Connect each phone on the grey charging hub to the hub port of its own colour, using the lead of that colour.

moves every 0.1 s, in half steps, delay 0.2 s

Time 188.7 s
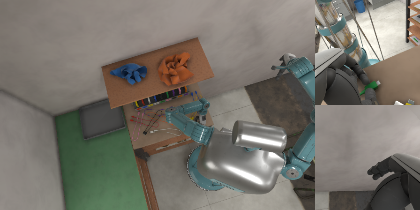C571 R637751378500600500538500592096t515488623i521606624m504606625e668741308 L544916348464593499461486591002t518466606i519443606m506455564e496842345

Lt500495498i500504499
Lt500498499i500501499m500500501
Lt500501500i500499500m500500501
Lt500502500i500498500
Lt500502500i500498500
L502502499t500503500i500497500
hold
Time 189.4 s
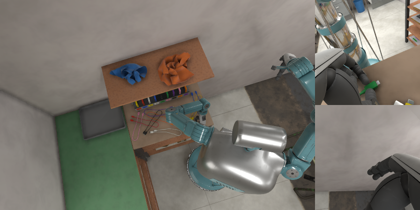C571 R637751378500600500538500592096t515488623i521606624m504606625e668741308 L543916348463593499462486591003t518467606i519442606m506455564e496842345

Li500497501
L500500500
L503492501
L507482500i499498501
L513468501m500501503
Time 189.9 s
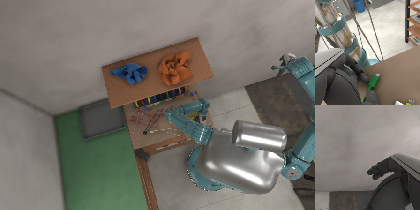C571 R637751378500600500538500592096t515488623i521606624m504606625e668741308 L544916347463593499461486591007t518470606i519439606m506455564e496843345

L516462502m500501506
L513466501t500499500i500499501m500500506
L510476501i500499501m500500506
L504486499m500500505
hold
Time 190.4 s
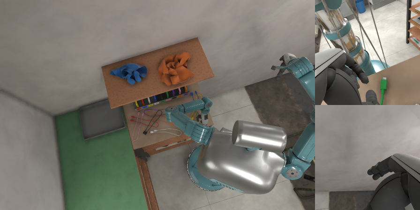C571 R637751378500600500538500592096t515488623i521606624m504606625e668741308 L547907348463593499461486591007t518469607i518437607m506456570e496841347

hold
Lm500500501
hold
L498500511497498499500t500499500i500501500
L496498529493494500500t500496499i500503499m500500499
L491496554487488502500t500499500i500501500m500500501
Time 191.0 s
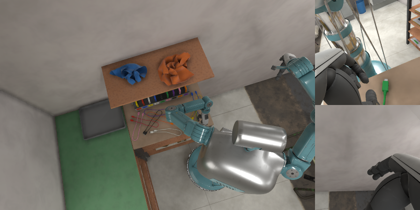C571 R637751378500600500538500592096t515488623i521606624m504606625e668741308 L547907348463593499461486591007t518469606i518437608m506456574e496841347

L485496575482484502500t500497499i500503499m500500499
L485494578482484502500t500500501i500500501m500500501
L487494564486486500500t500499499i500502499m500500499
L492496539490492499500t500501500i500499500m500500501
L497498517
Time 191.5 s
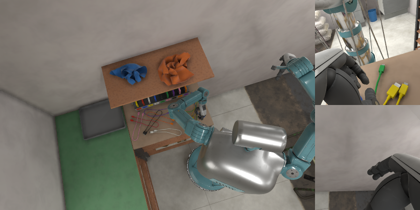C571 R637751378500600500538500592096t515488623i521606624m504606625e668741308 L544905364464591480450499587003t518466606i518439608m506457574e502840353

Li500499501
hold
hold
L496506501501488502500
L494512502500478500500
L490514499500468500500
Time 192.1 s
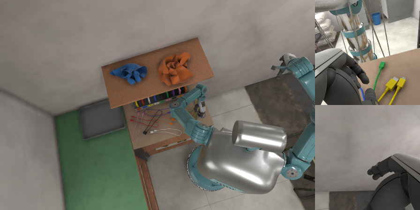C571 R637751378500600500538500592096t515488623i521606624m504606625e668741308 L543905366464591478449500586004t518467606i518439608m506457574e503840354

L490516499500462500500
L488518501500460500500
L488518501500462500500
L489520495500472500500
L488522493500482500500
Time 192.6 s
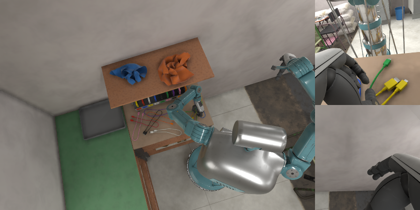C571 R637751378500600500538500592096t515488623i521606624m504606625e668741308 L541909366471591469427500568004t518467606i518439608m506457574e498840351

L492524491
L494524492
L495522489
L494518492t500498501i500503500
L498512497t500496501i501505500
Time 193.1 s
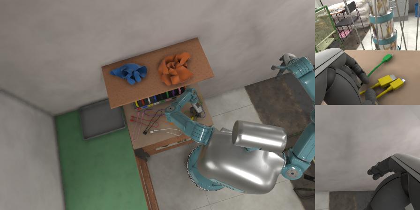C571 R637751378500600500538500592096t515488623i521606624m504606625e668741308 L539914364476590465417500556004t518467606i518439608m506457574e496841347

Li500505500
L496512498i500505500
Li500505500
L498512497t499498500
Lt499503500i501504500
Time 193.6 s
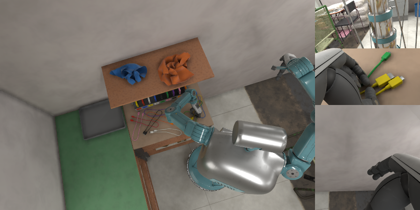C571 R637751378500600500538500592096t515488623i521606624m504606625e669741308 L539916363476591465417500556000t519465606i519443607m506457574e496841347

Li501504500
hold
Li500503501
Li500503501
L498500501500500500500i500503500
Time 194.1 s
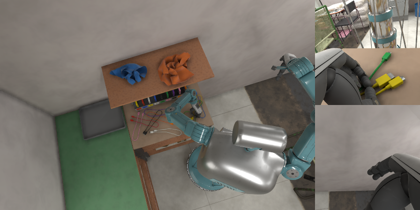C571 R637751378500600500538500592096t515488623i521606624m504606625e669741308 L539916363476591465417500556000t519466605i520449606m506456574e496842347

Lt499500501i500500501
L498502501t499498500i500501499m500500498
Lt499497500m500500497
hold
L500500500m500500497
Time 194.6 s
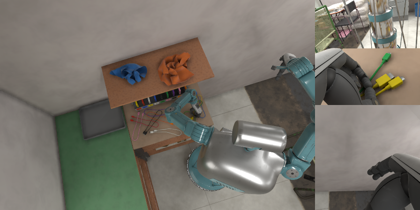C571 R637751378500600500538500592096t515488623i521606624m504606625e668741308 L539916363476591465417500556000t518465605i520451607m506456574e496842347

Li500502499m500500497
Lm500500497
Lt500498500
L500500500
hold
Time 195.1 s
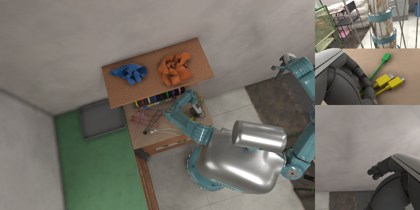C571 R637751378500600500538500592096t515488623i521606624m504606625e668741308 L539916363476591465417500556000t518464606i520451607m507456569e495841346

hold
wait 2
L499506498t500499500i500499500m500500501
L496510498t500502500i499492500m500500502
L496510498t499505501i498487501
Li498487501m500500502
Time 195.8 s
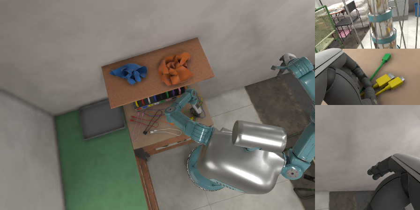C571 R637751378500600500538500592096t515488623i521606624m504606625e668741308 L539916363476591465417500556000t518464606i519451607m507456569e495841346

Lt499507503i498488502m500500502
Lt499507503i498490502m500500502
Lt499507503i499492502m499500502
Lt499507503i499493502m499500502
Lt499503502i499498502
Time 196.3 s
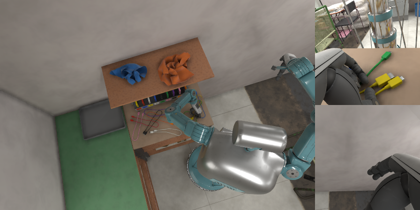C571 R637751378500600500538500592096t515488623i521606624m504606625e669741308 L539916363477591465417500556004t518466605i518438606m507456572e496842346

Lt499498500i500504500m500500499
L498504501t500495499i501507498m500500497
L499496503t500493498i501508497
L504484507t500495498i501506498m500500497
L507474510t499505503i499496503m500500502
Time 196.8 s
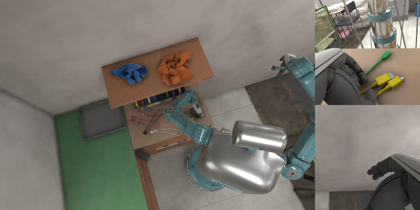C571 R637751378500600500538500592096t515488623i521606624m504606625e668741308 L539916363476591465417500556003t518466604i518439606m506457571e495841347

L507474510t499507503m500501503
L506480508
L503490505m500500502
L501496502
Lm500499501
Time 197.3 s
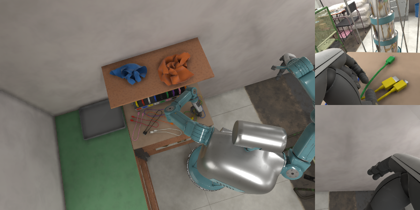C571 R637751378500600500538500592096t515488623i521606624m504606625e668741308 L540911366476591465417500556006t517469606i518437608m506458573e495840348

hold
Li500501500
L500500500500504500500t500499500
L502500499500512500500t501496498i501504498m500500499
L503500498500522500500t500499499i500501499m500500501
L502500496500530500500t501497499i501504499m500500499
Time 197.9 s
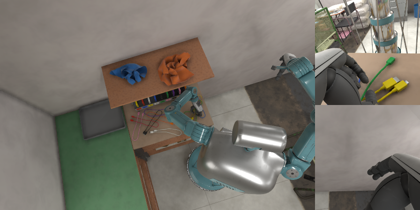C571 R637751378500600500538500592096t515488623i521606624m504606625e668741308 L540910366476591466419500558007t517469606i518437608m506457574e495840348

L502502496500532500500t501495498i501505498m500500497
L502502496500532500500t501494498i501506497
L500506493500528500500t499502501i499498501m500500502
L496512493501516502500m500500502
L493520493500506500500m500500502
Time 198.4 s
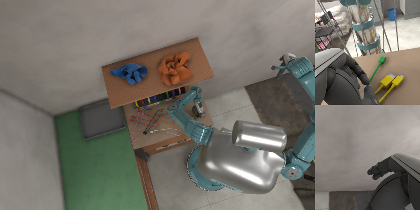C571 R637751378500600500538500592096t515488623i521606624m504606625e668741308 L540911365468591473437500577000t518463604i519443605m506457571e500841351

L491524494500502500500t500502501i500499501m500499501
L491522494
L494516494
L495512496t500496500i500505500
L496510498t500495500
